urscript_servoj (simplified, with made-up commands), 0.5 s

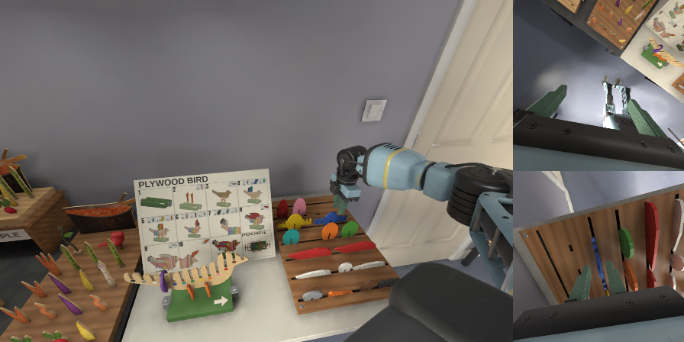R joints 95 66 -92 65 -89 77 -71, 494 -576 86, 0 0 -100, -94 33 0, 28. L joints 7 132 38 111 137 -94 41, 344 304 460, 0 0 -100, 0 -100 0, 110. Torso joints 477. Base. Head -28 32. Camera 143 -43 600, 74 -40 -53, -48 -88 0
right: servoj([1.6622, 1.1463, -1.6043, 1.1339, -1.5520, 1.3425, -1.2437])
right: rq_move(191)
left: servoj([0.1224, 2.3001, 0.6682, 1.9351, 2.3866, -1.6355, 0.7130])
left: rq_move(0)
set_torso([0.477])
set_base([0.000, 0.000, 0.0000])
set_head([-0.4966, 0.5612])

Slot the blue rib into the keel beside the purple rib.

right: servoj([1.6279, 1.1332, -1.6065, 1.1173, -1.5537, 1.2989, -1.2379])
set_base([0.000, 0.000, 0.0002])
